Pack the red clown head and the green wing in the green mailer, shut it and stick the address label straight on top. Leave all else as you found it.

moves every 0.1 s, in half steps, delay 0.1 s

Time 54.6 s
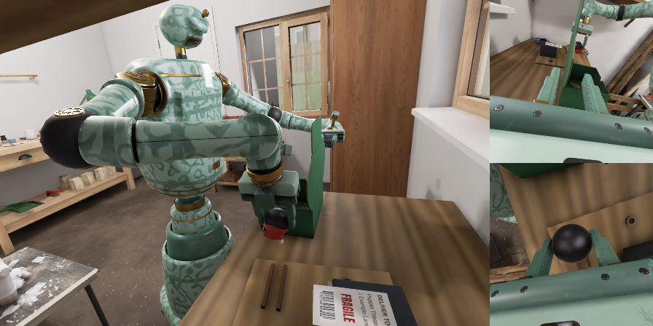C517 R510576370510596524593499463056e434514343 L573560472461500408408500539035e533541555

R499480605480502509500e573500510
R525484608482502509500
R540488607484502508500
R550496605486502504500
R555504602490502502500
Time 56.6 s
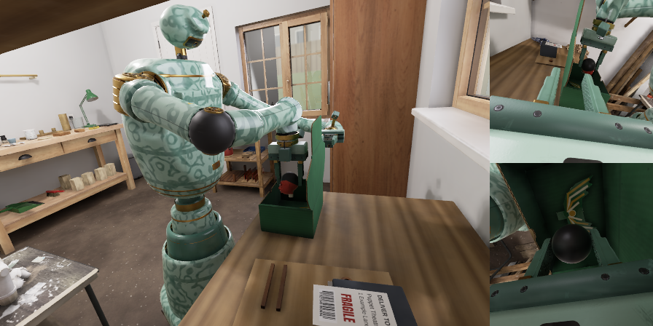C517 R529581426499600500592500461056e484522370 L573560472461500408408500539035e533542555

R500556500
R500552500499500498500
R503546507
R505540515
R508530521
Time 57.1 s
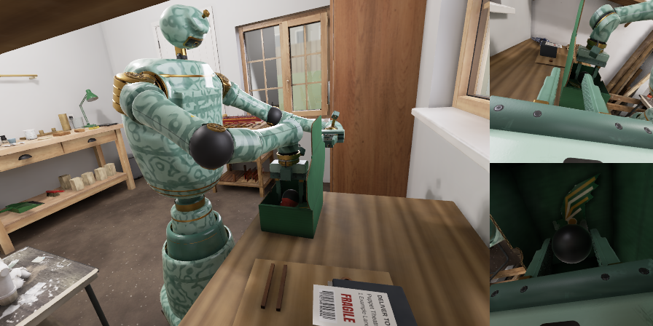C517 R529595427500600500592500461056e482531373 L573560472461500408408500539035e533542555

R509524523
R509522518
R507520514
R505518511
R505518506
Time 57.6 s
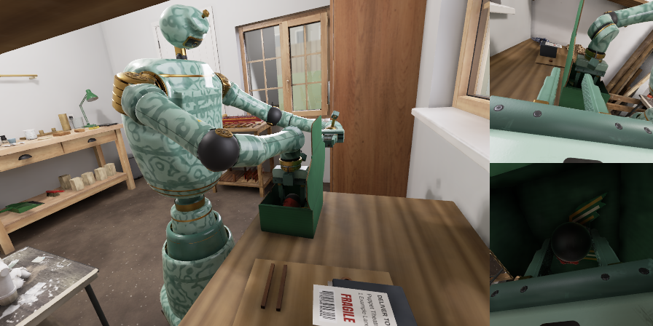C517 R531601432499600500592501461056e485534379 L573560472461500408408500539035e533542555

R503516501
hold
hold
hold
R502504495
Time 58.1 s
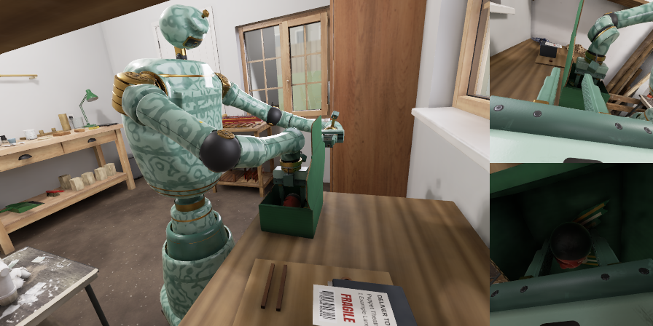C517 R532603434500600500592500461055e485535380 L573560472461500408408500539035e533542555

R502500495500502500524
hold
R499498498
hold
R498492501
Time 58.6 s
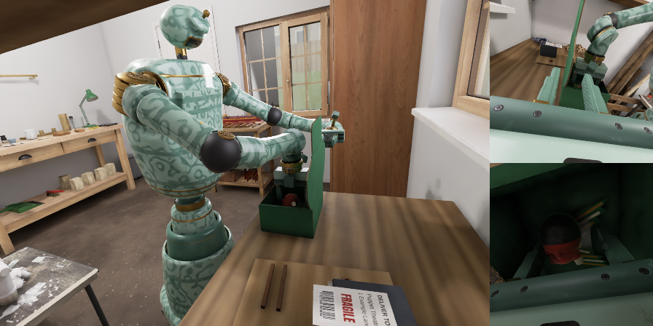C517 R532603433500600500592501460078e485535380 L574560472461500408408500539035e533542555

R500470500
R499442498
R496414497502500499500
R492400493507500497495
R476408474526500490500
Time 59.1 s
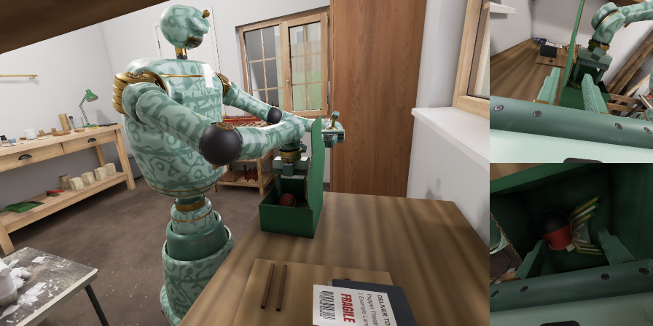C517 R532591433500600501592500460078e486529377 L574560472461500408408500539035e533542555

R461422450544498481494
R449440434557498475500
R443452427565500474495e318522405
R443456423567498473500
R448454418567498473494
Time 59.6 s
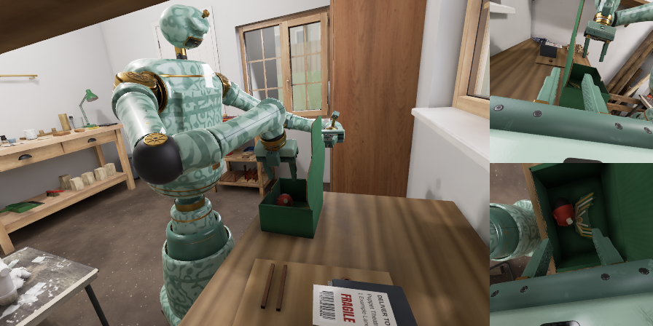C517 R522571420518589541592500460062e455530352 L573560472461500408408500539035e533542555

R452454414567500473500
R460456406566500471494
R468458400568500470500
R480462397566502471493
R505472394560502473500
